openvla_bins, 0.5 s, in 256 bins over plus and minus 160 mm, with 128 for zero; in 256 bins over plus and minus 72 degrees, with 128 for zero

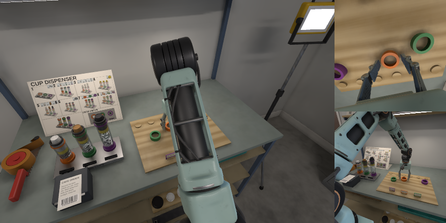R 18 72 918, -6 68 73, -90 28 -33, 72. Base. Camera 691, 0 -76 -65

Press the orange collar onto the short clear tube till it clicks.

128 129 128 128 128 128 84 128 128 128
